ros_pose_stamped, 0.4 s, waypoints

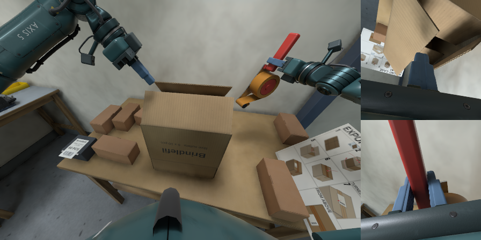R 610 -419 459, 98 21 0, 20 -93 -30, 22. L 478 62 451, 1 -55 -83, 100 1 1, 0. Base. Head -4 41. Camera 114 -6 600, 75 -5 -66, -7 -100 0
right_pose: {position: {x: 0.6099, y: -0.4195, z: 0.4586}, orientation: {x: -0.708, y: 0.031, z: -0.682, w: 0.182}}
right_gripper: {position: 0.0218}
left_pose: {position: {x: 0.4778, y: 0.0619, z: 0.4513}, orientation: {x: 0.673, y: 0.681, z: -0.200, w: 0.208}}
left_gripper: {position: 0.0000}
base: {forward: 0.0000, left: 0.0000, turn_left: 0.000}
head: {pan: -0.070, tilt: 0.717}

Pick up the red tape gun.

right_pose: {position: {x: 0.6095, y: -0.4194, z: 0.4599}, orientation: {x: -0.707, y: 0.031, z: -0.683, w: 0.182}}
right_gripper: {position: 0.0000}
left_pose: {position: {x: 0.4773, y: 0.0621, z: 0.4516}, orientation: {x: 0.673, y: 0.681, z: -0.200, w: 0.209}}
base: {forward: 0.0065, left: 0.0676, turn_left: -0.110}
